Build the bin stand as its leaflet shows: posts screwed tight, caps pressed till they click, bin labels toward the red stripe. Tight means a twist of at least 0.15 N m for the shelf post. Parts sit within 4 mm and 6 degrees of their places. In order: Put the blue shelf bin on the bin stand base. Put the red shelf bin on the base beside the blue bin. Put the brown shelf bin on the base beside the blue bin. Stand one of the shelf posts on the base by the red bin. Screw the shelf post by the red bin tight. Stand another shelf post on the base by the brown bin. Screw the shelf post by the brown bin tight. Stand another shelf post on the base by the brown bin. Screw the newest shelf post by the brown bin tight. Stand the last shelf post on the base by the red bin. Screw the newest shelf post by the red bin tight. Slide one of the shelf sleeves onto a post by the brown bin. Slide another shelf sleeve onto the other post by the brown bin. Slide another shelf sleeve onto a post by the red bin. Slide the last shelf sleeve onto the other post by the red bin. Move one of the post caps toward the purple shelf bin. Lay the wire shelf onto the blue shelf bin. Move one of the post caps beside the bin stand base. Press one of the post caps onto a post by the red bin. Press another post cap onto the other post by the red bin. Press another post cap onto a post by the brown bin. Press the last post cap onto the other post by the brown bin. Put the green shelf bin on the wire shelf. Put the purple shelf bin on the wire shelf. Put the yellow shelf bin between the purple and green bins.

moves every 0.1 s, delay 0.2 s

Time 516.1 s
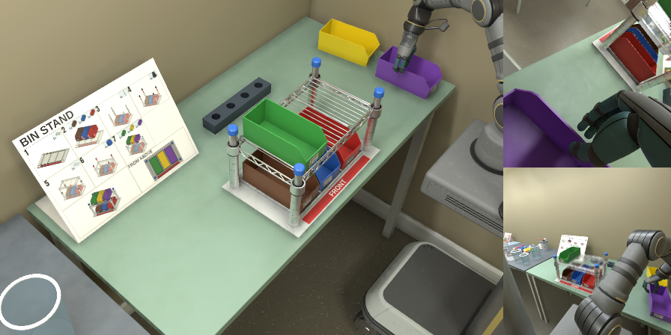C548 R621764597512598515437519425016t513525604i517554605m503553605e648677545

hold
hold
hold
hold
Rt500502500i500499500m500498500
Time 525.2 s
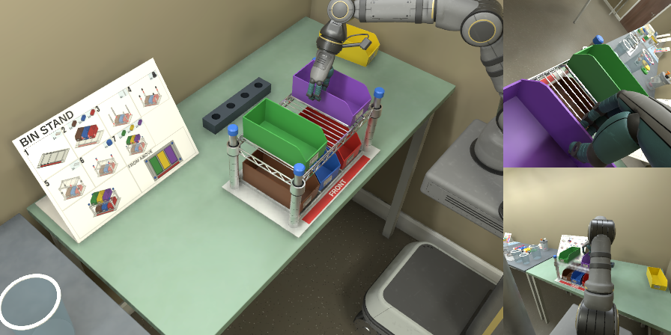C548 R545725519507599512442514420016t513525604i518553605m503554606e630669515

R513448525499510503500
R523452542498516504500
R531463558497522506500
R536475568497526507500
R539486572498529508500
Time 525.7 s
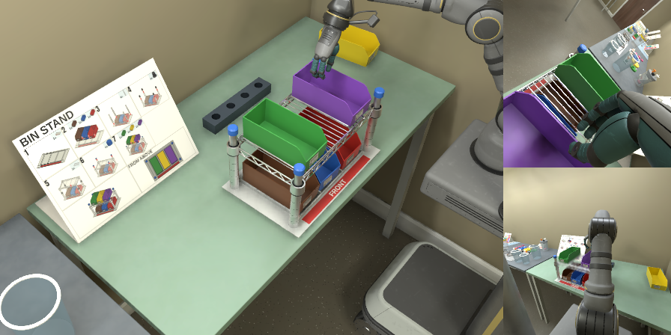C548 R548709525505599511436512424016t513525604i518553605m503554606e633667515

R540494574498529508500
R541499574499530508500
R541502575500529508500
R541504575501530508500
R541506575501529508500
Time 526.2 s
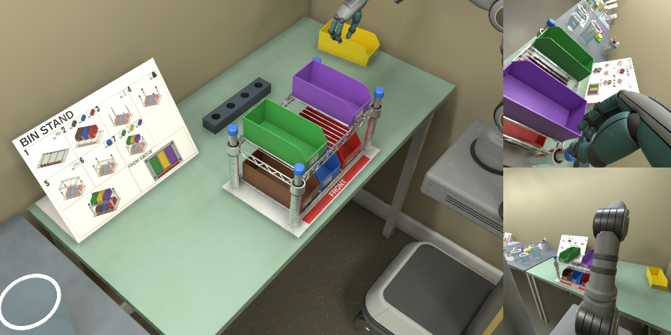C548 R562702551498600507412502453016t513525604i518553605m503554606e646661516

R540508574502530508500
R540511574503529508500
R539514573503529508500
R539518572504529507500
R538522571504529507500
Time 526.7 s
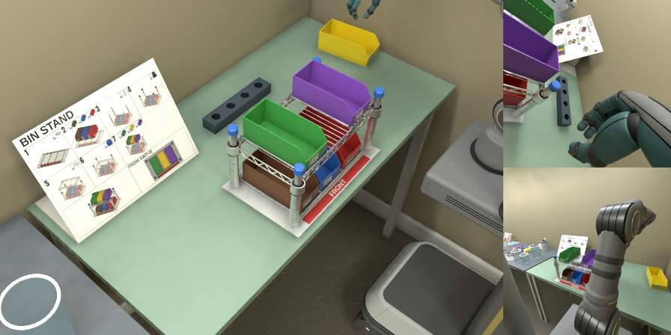C548 R577705580490599510401491490016t513525604i518553605m503554606e653659517

R538527569505528506500
R536533567505527506500
R535539565506526505500
R531548560506524505500
R528556554505522504500e493516528
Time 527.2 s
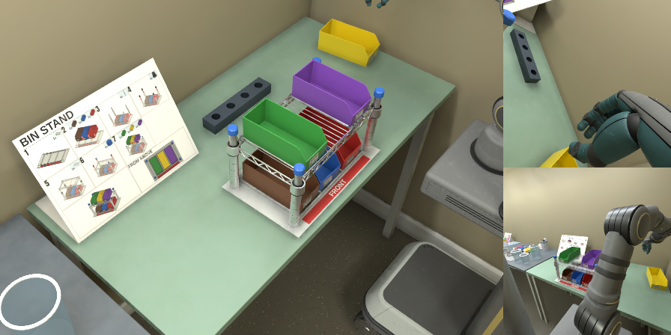C548 R592714608487597520405482527016t513525604i518553605m503554606e654661523

R523564544504519503500
R519570535504515502500
R513573524503510501500
R508571515502506501500
R503564507
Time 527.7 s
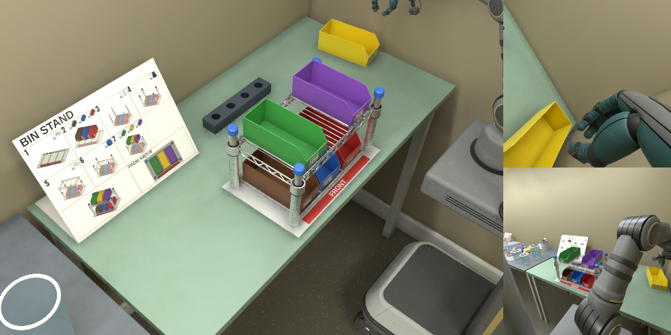C548 R603735628489595529418474551016t513525604i518553605m503554606e652667534

R501556502
R500544500
R500534500
R500521500
hold
